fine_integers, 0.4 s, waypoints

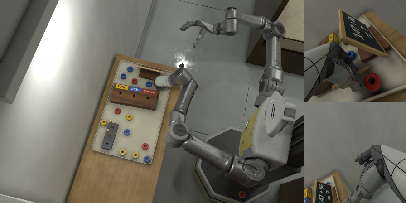R 580 -397 1012, 55 61 -57, 76 -65 4, 104, tips 9 -10 133, 25 112 135, 6 113 135, -11 113 131. L 652 -155 791, 0 0 -100, -98 -20 0, 0, tips 18 -43 122, 19 -65 124, 7 -49 68, -11 -47 60. Camera 484 617 2517, 10 -36 -93, -95 -32 2
58005,-39681,101153,-22683,-10713,-12110,10370,876,-997,13307,2486,11226,13491,649,11270,13534,-1136,11310,13134,65158,-15549,79073,24344,-19791,-19,0,1835,-4251,12201,1892,-6470,12383,678,-4868,6836,-1082,-4683,6050

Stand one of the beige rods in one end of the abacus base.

57991,-39688,101150,-22683,-10713,-12104,10370,877,-993,13308,2491,11222,13493,654,11266,13535,-1140,11305,13136,64995,-15559,80254,24348,-19789,-29,0,1835,-4601,12105,1896,-6167,12286,677,-4769,7092,-1079,-4527,6413
